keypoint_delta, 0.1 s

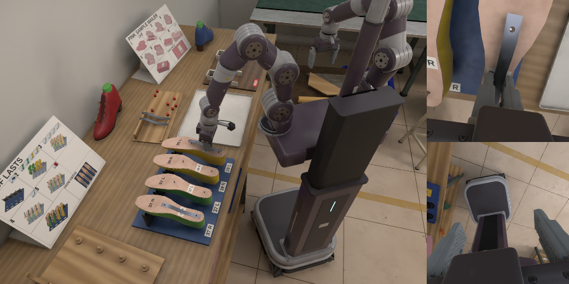R 455 836 1205, 0 100 0, 97 0 25, 94. L -65 965 832, -8 100 2, 28 1 96, 13. Base. Camera 1946, -3 75 66, 100 4 0

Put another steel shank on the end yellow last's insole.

R500500500500500500500500500 L499503499498501487505501512
